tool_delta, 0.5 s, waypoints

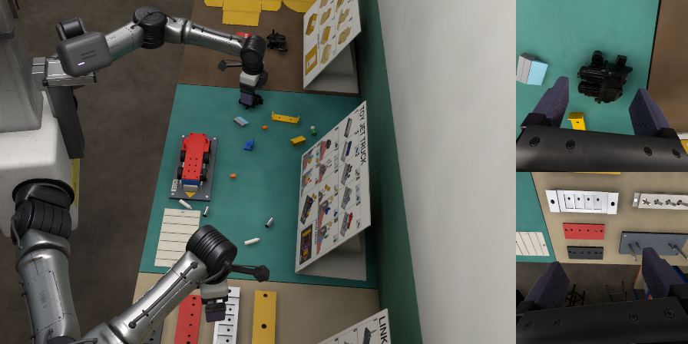R -39 1119 577, 0 100 0, 17 0 -99, 94. L 47 1343 1434, 0 100 0, 37 0 93, 78. Base. Camera 2194, 4 78 63, 100 -5 0

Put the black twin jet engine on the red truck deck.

R500500500 L501499529500501501500 B500500500
